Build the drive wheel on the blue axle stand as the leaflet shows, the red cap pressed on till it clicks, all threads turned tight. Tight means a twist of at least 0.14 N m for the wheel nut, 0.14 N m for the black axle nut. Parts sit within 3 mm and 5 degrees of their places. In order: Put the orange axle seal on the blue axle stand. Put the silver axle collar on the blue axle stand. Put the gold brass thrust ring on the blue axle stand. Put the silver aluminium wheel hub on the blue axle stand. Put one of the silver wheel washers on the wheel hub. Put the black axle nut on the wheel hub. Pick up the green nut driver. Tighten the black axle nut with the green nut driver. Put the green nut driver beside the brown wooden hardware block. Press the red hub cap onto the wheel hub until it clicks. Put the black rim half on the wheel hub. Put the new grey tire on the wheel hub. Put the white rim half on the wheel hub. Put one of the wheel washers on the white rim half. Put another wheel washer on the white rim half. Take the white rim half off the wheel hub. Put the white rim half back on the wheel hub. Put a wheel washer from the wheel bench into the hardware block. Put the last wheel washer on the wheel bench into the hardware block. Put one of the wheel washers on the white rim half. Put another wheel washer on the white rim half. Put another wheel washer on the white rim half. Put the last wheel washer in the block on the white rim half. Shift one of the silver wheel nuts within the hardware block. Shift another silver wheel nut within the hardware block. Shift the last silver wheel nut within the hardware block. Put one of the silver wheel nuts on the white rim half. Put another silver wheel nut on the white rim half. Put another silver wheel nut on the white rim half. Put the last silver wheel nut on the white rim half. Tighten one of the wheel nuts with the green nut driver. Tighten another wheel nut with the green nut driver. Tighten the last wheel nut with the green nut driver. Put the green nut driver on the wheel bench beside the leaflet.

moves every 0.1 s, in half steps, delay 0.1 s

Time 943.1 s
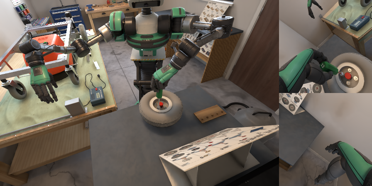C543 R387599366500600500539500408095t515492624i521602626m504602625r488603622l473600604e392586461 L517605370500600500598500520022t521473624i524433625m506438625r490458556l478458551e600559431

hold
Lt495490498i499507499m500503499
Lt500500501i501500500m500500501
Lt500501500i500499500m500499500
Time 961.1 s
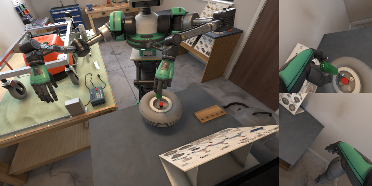C543 R387599367500600500539500408095t515492624i521602626m504602625r488603622l473600604e392586461 L517605370500600500541500591040t515481624i524426625m506426625r490460566l479461560e602552433

Lt500495500i500504500m500504500
hold
Lt500495500i500504500m500504500
Lt500496500i500504500m500504500
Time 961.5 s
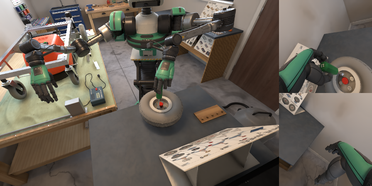C543 R387599367500600500539500408095t515492624i521602626m504602625r488603622l473600604e393586461 L517605370500600500541500591032t515476624i524429625m506429625r490460566l479461560e602552433

Lt500496500i500504500m500504500
Lt500496500i500504500m500504500
Lt500501500i500499500m500504500
Lm500504500
Lt500495499i499503500m500501500
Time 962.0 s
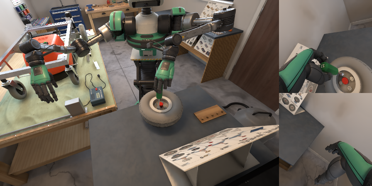C543 R387599367500600500539500408095t515492624i521602626m504602625r488603622l473600604e392586461 L517605370500600500541500591027t515475625i524432625m506435625r490460566l479461560e602552433

Lt501487497i499506499m500502499r500500497l500499498
Ll501500497
Lt500491498r500500497l501500497
L500498502t500490498i499506499m500504499r500500497l501499497
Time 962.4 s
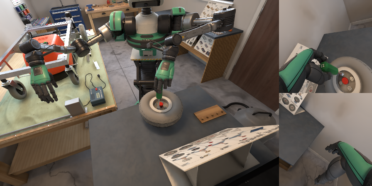C543 R387599367500600500539500408095t515492624i521602626m504602625r488603622l473600604e392586461 L517605370500600500541500591024t516472624i524432626m506434625r490460564l479461557e602552433

L500496502t501489497i499507498m500505498r500500497l501500497
L500490500t501488497r500500497l500500498
L500482500t501487497i499508498m499506498r500500497l500500498
L500476500l500500498
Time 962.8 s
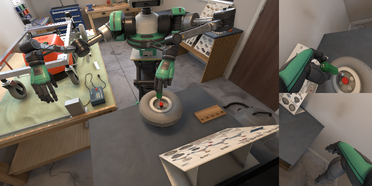C543 R387599367500600500539500408095t515492624i521602626m504602625r488603622l473600604e392586461 L517604370500600500541500591023t515472624i523433625m506435625r490460560l479461554e602551433

L500474502r500499498l500499498
L500472502t501485496m500506498r500499498
L500474500502500500500t501484496i499509498
L500482500t501483495m500507497r499499499l500499499
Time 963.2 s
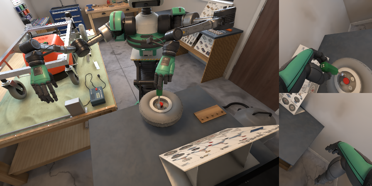C543 R387599367500600500539500408095t515492624i521602626m504602625r488603622l473600604e392586461 L517599370500600500541500591023t515472624i523433625m506435625r491459557l479460552e602550434

Li499510497
Lr499499499l500499499
Lr500499499
L500498500
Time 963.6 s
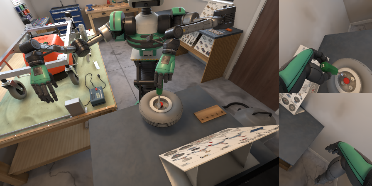C543 R387599366500600500539500408095t515492624i521602626m504602625r488603622l473600604e392586461 L517598370500600501541499591022t515472624i524433625m506435625r490458556l478459551e602549434

L502484500
L508460500500498500500
L528452500498494500500
L554460497500490500500
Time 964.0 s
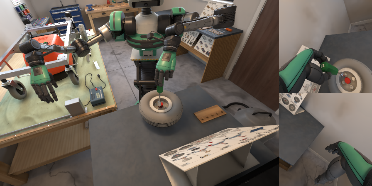C543 R387599366500600500539500408095t515492624i521602626m504602625r488603622l473600604e392586461 L518593370500600500540500591022t515472624i524433625m506435625r490458556l478458551e602548434

L584478495500486500500e542500537
L604490493500482500500e549508543
L612502493500480500500e551514547
L612510493500480500500e549522547
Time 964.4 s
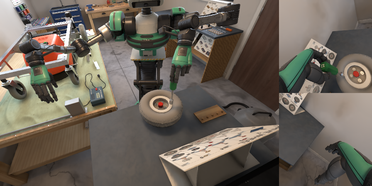C543 R387599367501600500539500408095t515492624i521602626m504602625r488603622l473600604e392586461 L536589368500600500530500595022t515472624i524433625m506436625r490458556l478458551e610549441

L612516493500478500500e545524547
L610522495500478500500e539524546
L608530493500480498500e535526544
L604540493500480498500e528528538
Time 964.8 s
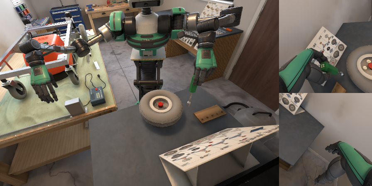C543 R387599367501600500539500408095t515492624i521602626m504602625r488603622l473600604e392586461 L559593366499600500515500599022t515472624i524433625m506436625r490458556l478458551e620553450

L602548493500478500500e524526536
L600552493500478500500e522524536
L598554493500480500500
L596556495500480498500
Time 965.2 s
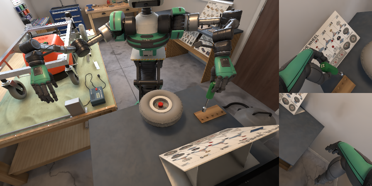C543 R387599367500600500539500408095t515492624i521602626m504602625r488603622l473600604e392586461 L580603363499600500500500600022t515472624i524433625m506436625r490458556l478458551e626559458

L596556495500480498500
L596554493500480500500
L596554493500480500500
L594552495500480500500
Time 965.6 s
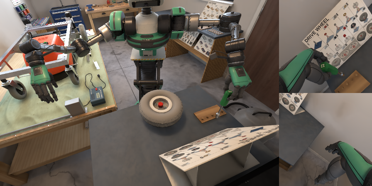C543 R387599367500600500539500408095t515492624i521602626m504602625r488603622l473600604e393586461 L600615361499600500486499599022t515472624i524433625m506436625r490458556l478458551e629564463

L580544495500484500500
L558532497498488498500
L534518500498492498500
L514506500
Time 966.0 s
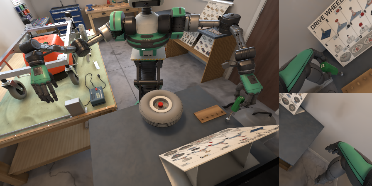C543 R388599366500600500539500408095t515492624i521602626m504602625r488603622l473600604e393586461 L615624359500600500476500597022t515472624i524433625m506436625r490458556l478458551e630566465

hold
hold
hold
hold
hold
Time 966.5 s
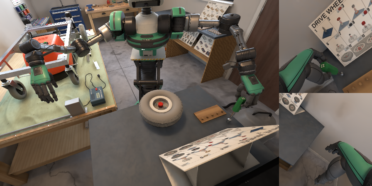C543 R387599367500600500539500408095t515492624i521602626m504602625r488603622l473600604e393586461 L615625359500600500475500597022t515472624i524433625m506436625r490458556l478458551e630567465

L498498500
hold
hold
hold
L500506502t501487496i499508498m500505498r500499500
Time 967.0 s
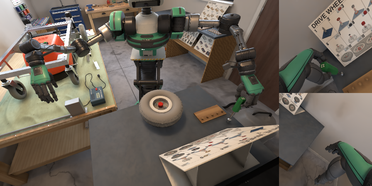C543 R387599367500600500539500408095t515492624i521602626m504602625r488603622l473600604e393586461 L615624359500600500475500597022t515472624i524433625m506436625r490458556l478458551e630566465

L500514502t500490498i499506499m500504499
L500514500t500491498m500503499
L498510498t500492498i499505499m500502499
L488504496t500493498l500500501
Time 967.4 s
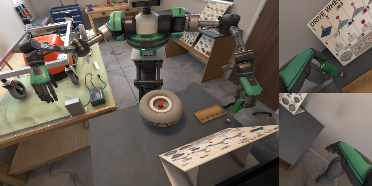C543 R387599367500600500539500408095t515492624i521602626m504602625r488603622l473600604e393586461 L615627359500600500475500597023t515472624i523433626m506435625r490457556l478458551e630567465

L478500494t501494499i500504499r500500501e498492490
L464500490m500502500l501501502e494488482
L452502487t501494499r500501502
L444508483m501501500
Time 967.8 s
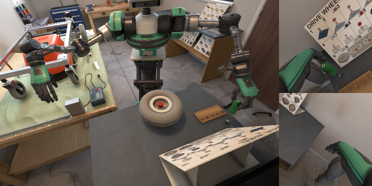C543 R387599367500600500539500408095t515492624i521602626m504602625r488603622l473600604e393586461 L610627358500600500475500597024t515473625i524433626m506435625r490457557l479459552e629566463

L438516481t500495499r500501502l500500501
L436524481l500500501
L434532481l500500501
L436540481i499503499
